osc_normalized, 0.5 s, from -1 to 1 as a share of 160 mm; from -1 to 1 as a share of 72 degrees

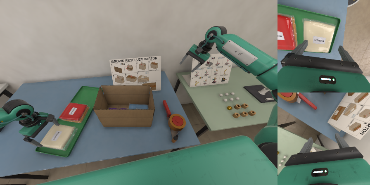R 621 -437 314, 18 25 -95, 69 66 30, 80. L 423 429 130, -12 3 -99, -93 34 12, 110. Base. Head -11 49. Camera 131 -15 699, 65 -13 -75, -20 -98 0

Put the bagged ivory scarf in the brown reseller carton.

[0.001, 0.000, 0.000, 0.000, 0.000, 0.000, -0.45, -0.011, 0.031, -0.025, 0.008, 0.005, -0.001, -1.00, 0.000, 0.000, 0.000, 0.000, 0.000]
